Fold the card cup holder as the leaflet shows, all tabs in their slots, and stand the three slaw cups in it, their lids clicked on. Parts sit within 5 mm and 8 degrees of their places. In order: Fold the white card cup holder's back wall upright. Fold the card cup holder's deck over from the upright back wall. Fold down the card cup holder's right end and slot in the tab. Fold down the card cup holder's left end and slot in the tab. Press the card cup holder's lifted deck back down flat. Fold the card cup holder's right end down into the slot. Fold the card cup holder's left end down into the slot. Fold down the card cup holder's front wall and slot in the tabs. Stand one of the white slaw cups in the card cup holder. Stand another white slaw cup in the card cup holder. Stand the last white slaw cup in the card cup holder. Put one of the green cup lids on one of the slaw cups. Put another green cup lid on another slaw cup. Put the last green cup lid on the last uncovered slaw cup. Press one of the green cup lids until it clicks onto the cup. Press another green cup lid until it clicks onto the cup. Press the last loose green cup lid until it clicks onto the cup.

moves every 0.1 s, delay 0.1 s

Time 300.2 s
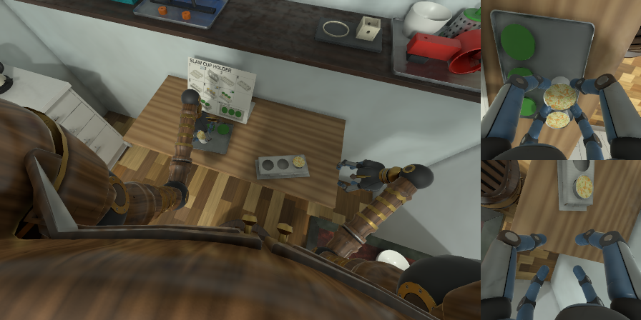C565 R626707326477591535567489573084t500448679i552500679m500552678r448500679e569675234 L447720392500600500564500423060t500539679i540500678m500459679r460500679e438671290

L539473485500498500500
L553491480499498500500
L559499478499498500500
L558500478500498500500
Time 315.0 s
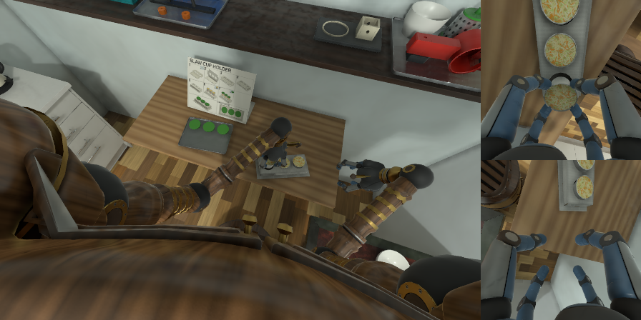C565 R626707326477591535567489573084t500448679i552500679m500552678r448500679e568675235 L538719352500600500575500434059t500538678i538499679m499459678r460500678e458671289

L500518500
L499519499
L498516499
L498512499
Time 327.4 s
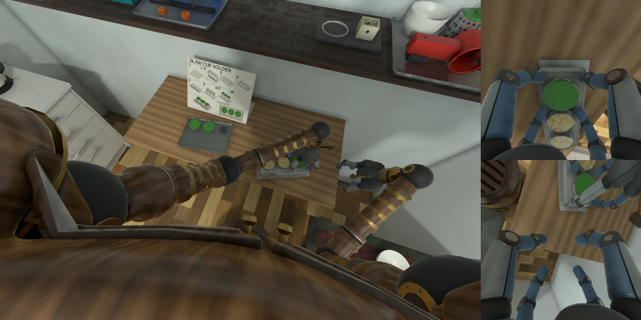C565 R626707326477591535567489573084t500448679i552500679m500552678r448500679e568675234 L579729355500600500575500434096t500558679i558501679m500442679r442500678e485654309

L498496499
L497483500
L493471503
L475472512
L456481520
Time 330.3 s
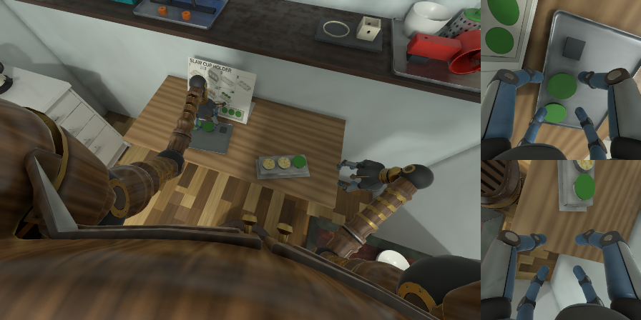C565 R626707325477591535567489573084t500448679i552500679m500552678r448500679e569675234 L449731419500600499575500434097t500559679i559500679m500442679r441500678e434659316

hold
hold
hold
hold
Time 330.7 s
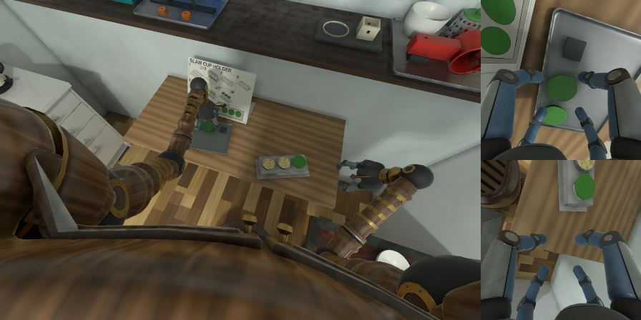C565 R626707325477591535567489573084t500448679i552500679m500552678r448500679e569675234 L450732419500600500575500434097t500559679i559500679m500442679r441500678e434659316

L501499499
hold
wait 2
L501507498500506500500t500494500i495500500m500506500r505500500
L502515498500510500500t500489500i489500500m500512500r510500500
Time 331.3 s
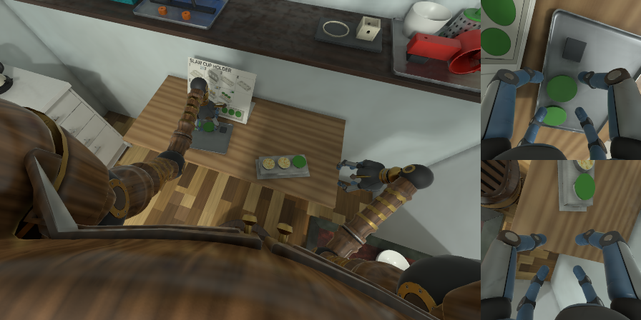C565 R626707326477591535567489573084t500448679i552500679m500552678r448500679e569675234 L450732419500600500574500433097t500559679i559500679m500442679r441500678e434659316

L501517499500507500500t500488500i488500500m500512500r511500500
L500513499500503500500t500495500i489500500m500506500r510500500
L500507499t500495500i495500500m500505500r504500500
L500502499t500499500i500501500m500501500r500499500
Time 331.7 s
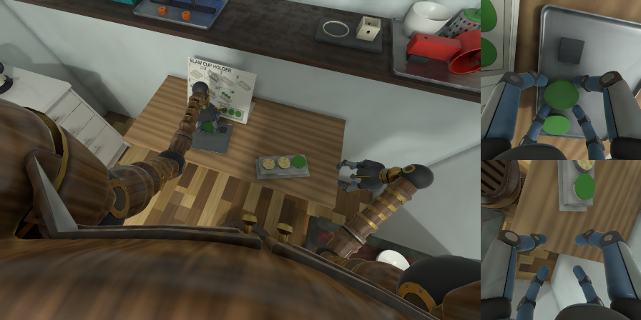C565 R626707325477591535567489573084t500448679i552500679m500552678r448500679e569675234 L450739419500600499568500426074t500547679i546500679m500453679r453500678e434658317

Lt500496499i497500499m500506498r503500499
Lt500494498i492500498m500510497r508500498
Lt500492497i489500496m500513496r511500497
Li490500497m500511497
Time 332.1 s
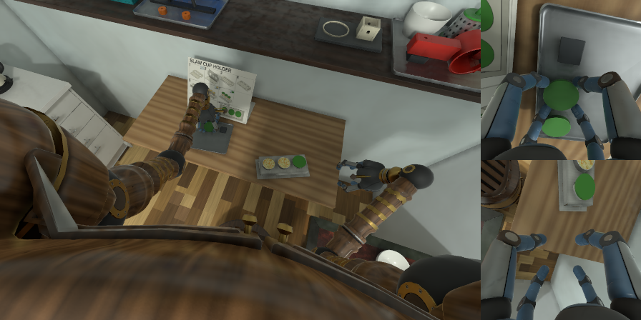C565 R626707325477591535567489573084t500448679i552500679m500552678r448500679e569675234 L451739419500600500568500426069t500545678i544500678m500456678r455500678e434658317

hold
hold
L499486499
L500471499
L501457498
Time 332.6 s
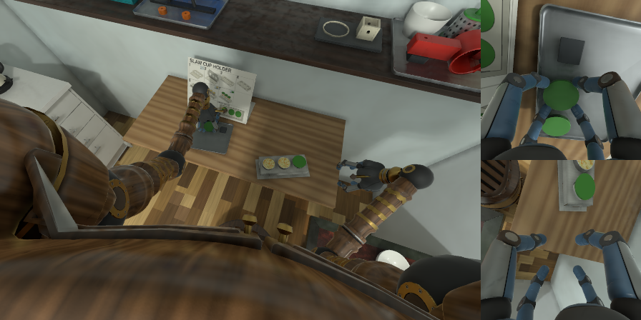C565 R626707325477591535567489573084t500448679i552500679m500552678r448500679e569675234 L450735419500600500568500426069t500544678i544500678m500456678r455500678e434659316

L504451495
L519459486e501502498
L536474476499499500500
L546487470499498500500
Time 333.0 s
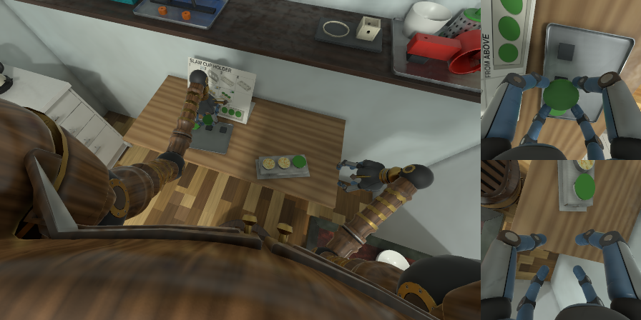C565 R626707325477591535567489573084t500448679i552500679m500552678r448500679e569675234 L456717415500600501568501426069t500544678i544500678m500456678r455500678e435661313

L550496467
L552500466499499500500
L551500466499498500500
L550500466
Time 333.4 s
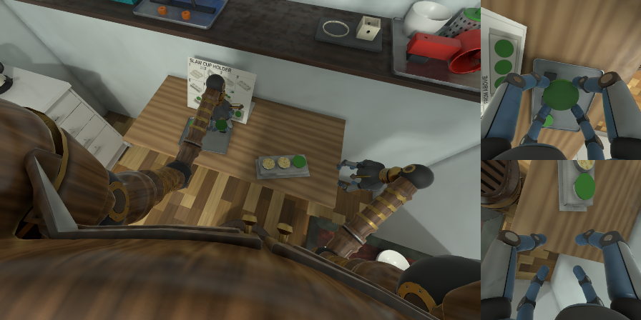C565 R626707326477591535567489573084t500448679i552500679m500552678r448500679e569675234 L478716402500600500570500428069t500544678i544500678m500456678r455500678e443665305

L550500466500499500500
L550500466500499500500e512503492
L550499466499499499500
L550500467499498499500
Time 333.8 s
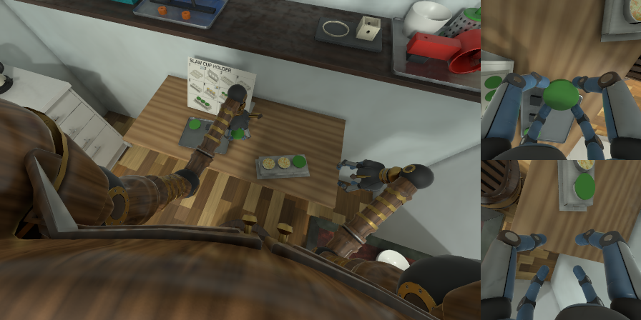C565 R626707326477591535567489573084t500448679i552500679m500552678r448500679e569675235 L500716387499600500571501430069t500544678i544500678m500456678r455500678e449668300

L550500467
L549499467500499499500
L549499467500499499500
L549500467500499499500
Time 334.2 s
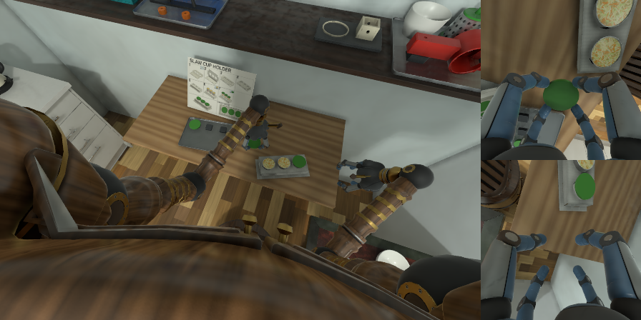C565 R626707326477591535567489573084t500448679i552500679m500552678r448500679e568675235 L523716373499600500573501432069t500544678i544500678m500456678r455500678e456668298

L548499468500499499500
L544499470500499499500
L539500473500499499500e515495507
L532502477500499499500
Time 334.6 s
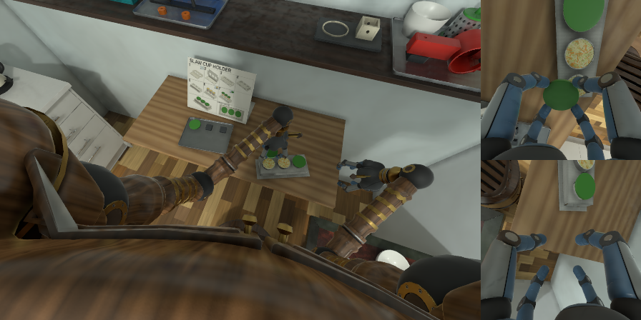C565 R626707326477591535567489573084t500448679i552500679m500552678r448500679e568675235 L544716360499600500574501433069t500544678i544500678m500456678r455500678e463666299

L525503482
L517506487
L509508493
L503505497
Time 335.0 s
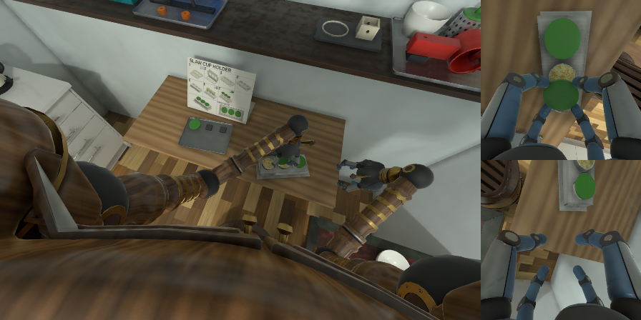C565 R626707326477591535567489573084t500448679i552500679m500552678r448500679e568675235 L554718353499600500575501434069t500544678i544500678m500456678r455500678e467665300

Li491501497
L499499499
hold
hold
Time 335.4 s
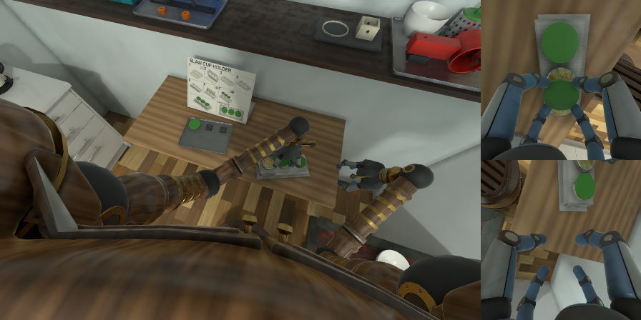C565 R626707326477591535567489573084t500448679i552500679m500552678r448500679e568675235 L555719353500600500575500433069t500544678i544500678m500456678r455500678e467665300

hold
L498499500
L497499500
L498499500500499500500
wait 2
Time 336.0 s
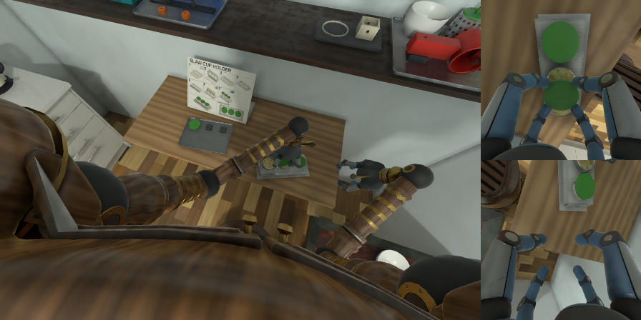C565 R626707326477591535567489573084t500448679i552500679m500552678r448500679e568675235 L555719353500600500575500434069t500544678i544500678m500456678r455500678e467665300

hold
L506506499
L512513499
L509515500
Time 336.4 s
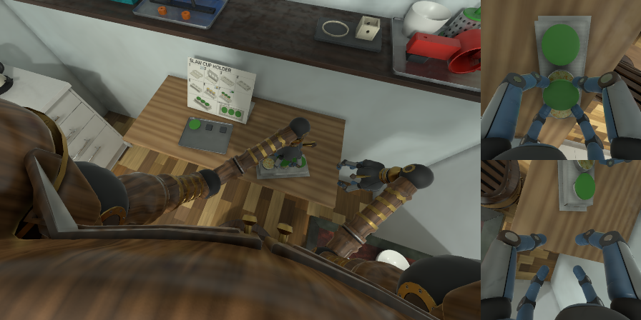C565 R626707326477591535567489573084t500448679i552500679m500552678r448500679e568675235 L558722353499600500575500434069t500544678i544500678m500456678r455500678e469664301

L503513500
L499510499
L498508499
L498505499r509501497
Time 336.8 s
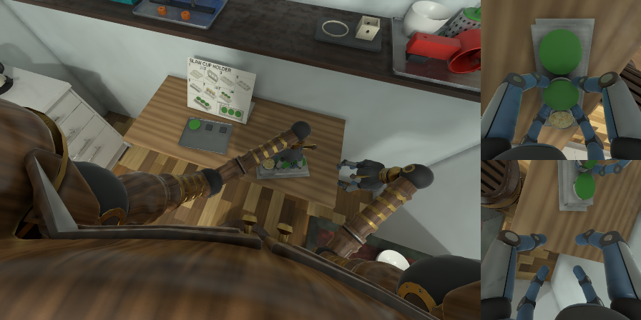C565 R626707326477591535567489573084t500448679i552500679m500552678r448500679e568675235 L558727353499600500575500434069t500544678i544500678m500456678r455500678e469664301

L498503499
L499502499
hold
L499499499
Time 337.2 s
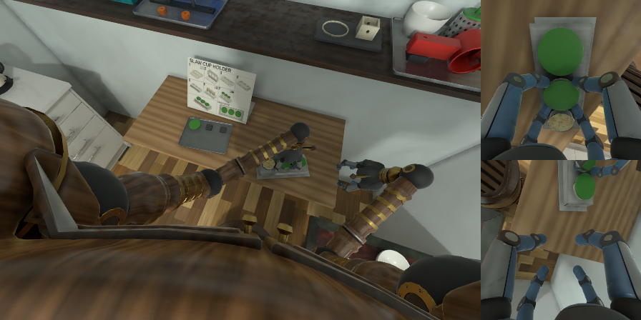C565 R626707326477591535567489573084t500448679i552500679m500552678r448500679e568675235 L558728353500600500575500434069t500544678i544500678m500456678r456501678e469664300

hold
Lt500495499i493501498m500507498r507500498
Lt500498499i498500499m500503499r502500499
Lt500501500i501500500m500499500r499500500
Lt500501500i501500500m500499500r499500500
Lt500502500i502500500m500498500r498500500
Lt500502500i502500500m500498500r498500500
Lt500506500i506500500m500493500r494500500
Lt500511500i511500500m500488500r488500500
Li510500500m500489500
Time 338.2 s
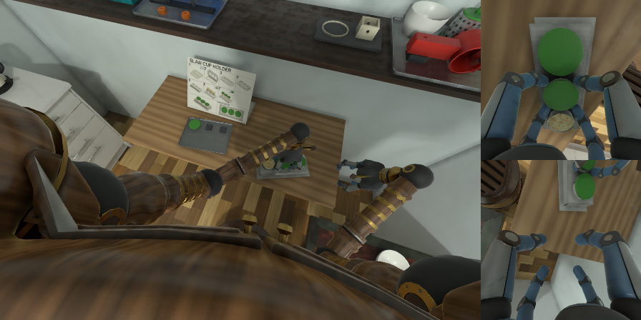C565 R626707326477591535567489573084t500448679i552500679m500552678r448500679e568675235 L558729353500600500575500434080t500550678i549501678m500451679r450501678e469664300

Lr493500500
Li503500500r497499500
Lr499499501
L499497500
